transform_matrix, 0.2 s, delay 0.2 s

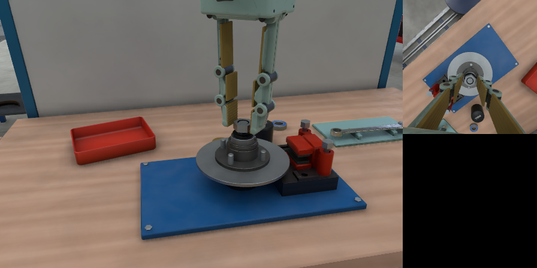R 651 -457 149, 0 0 -100, 73 68 0, 43. Camera 144 -305 372, 89 -14 -44, -16 -99 -3
matrix: -0.682 0.732 -0.001 0.651 0.732 0.682 -0.002 -0.457 -0.001 -0.002 -1.000 0.149; gripper: 0.043

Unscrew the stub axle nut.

matrix: -0.598 0.801 -0.001 0.651 0.801 0.598 -0.002 -0.457 -0.001 -0.002 -1.000 0.149
